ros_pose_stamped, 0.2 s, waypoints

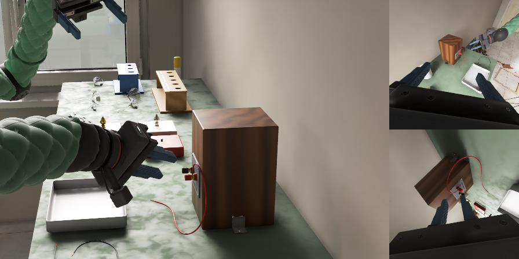R 658 -155 145, 72 55 -42, -59 18 -79, 30. L 565 234 336, 50 -73 -46, -86 -46 -21, 110. Base. Camera 548 -1154 537, 16 94 -31, 99 -16 0
right_pose: {position: {x: 0.6579, y: -0.1547, z: 0.1455}, orientation: {x: -0.632, y: 0.558, z: -0.107, w: 0.527}}
right_gripper: {position: 0.0300}
left_pose: {position: {x: 0.5654, y: 0.2343, z: 0.3360}, orientation: {x: 0.703, y: -0.485, z: 0.485, w: 0.187}}
left_gripper: {position: 0.1100}
base: {forward: 0.0000, left: 0.0000, turn_left: 0.000}

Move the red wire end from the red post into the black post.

right_pose: {position: {x: 0.6634, y: -0.1330, z: 0.1371}, orientation: {x: -0.531, y: 0.700, z: -0.073, w: 0.472}}
left_pose: {position: {x: 0.5648, y: 0.2352, z: 0.3359}, orientation: {x: 0.703, y: -0.486, z: 0.485, w: 0.187}}
base: {forward: -0.0001, left: 0.0000, turn_left: 0.000}
